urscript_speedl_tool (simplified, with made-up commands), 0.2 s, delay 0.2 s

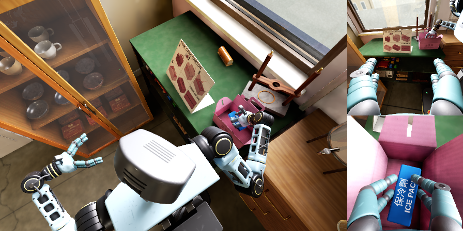R 301 952 415, -30 86 42, 76 -5 65, 25, tips 19 -23 129, 19 19 129, -19 31 131, -19 -31 131. L -421 701 180, 71 32 63, 63 11 -77, 112, tips 19 66 131, 19 -66 131, -19 -66 131, -19 66 131. Base. Camera 1065, -7 90 43, 100 8 0

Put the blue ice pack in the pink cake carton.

right: speedl(in_tool([-0.054, -0.006, 0.097, 0.00, 0.00, 0.00]), a=5)
right: rq_move(199)
right: set_thumb([0.000, 0.000, 0.000])
right: set_index([0.000, 0.000, 0.000])
right: set_middle([0.000, 0.000, 0.000])
right: set_ring([0.000, 0.000, 0.000])
left: speedl(in_tool([0.000, 0.000, 0.000, 0.00, 0.00, 0.00]), a=5)
left: rq_move(0)
left: set_thumb([0.000, 0.000, 0.000])
left: set_index([0.000, 0.000, 0.000])
left: set_middle([0.000, 0.000, 0.000])
left: set_ring([0.000, 0.000, 0.000])
set_base([0.000, 0.000, 0.00])
